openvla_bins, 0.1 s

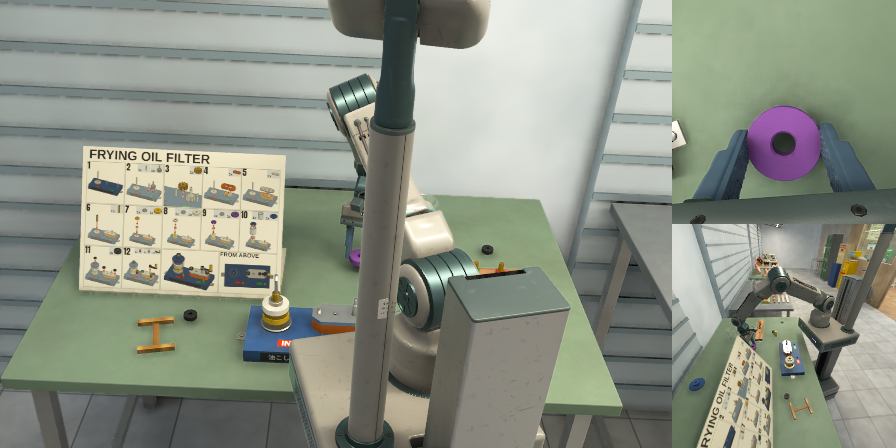R 60 73 1789, -11 95 29, -96 -18 22, 52. Base. Camera 1060, 4 -84 -54

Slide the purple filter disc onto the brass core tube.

122 120 112 128 128 128 116 128 128 128
